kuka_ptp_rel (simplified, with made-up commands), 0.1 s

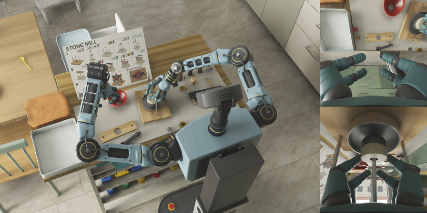R joints 110 11 -127 85 -21 29 29, 490 110 103, 0 68 -73, -100 0 0, 52, tips 19 -33 131, 19 35 131, -19 15 128, -19 -15 128. L joints 122 73 -91 104 -73 116 -55, 401 361 300, 0 0 -100, 0 -100 0, 28, tips 19 23 110, 19 -22 109, -19 -22 109, -19 22 109. Torso joints 716. Base. Camera -529 487 1649, 51 -21 -83, -38 -92 1

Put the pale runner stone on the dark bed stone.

R: GRIP(55.3)
R: SET_thumb({thumb_x 0.0, thumb_y -4.0, thumb_z 0.4})
R: SET_index({index_x 0.0, index_y 5.2, index_z 0.5})
R: SET_middle({middle_x 0.0, middle_y 3.2, middle_z 0.8})
R: SET_ring({ring_x 0.0, ring_y -3.2, ring_z 0.8})
L: GRIP(29.0)
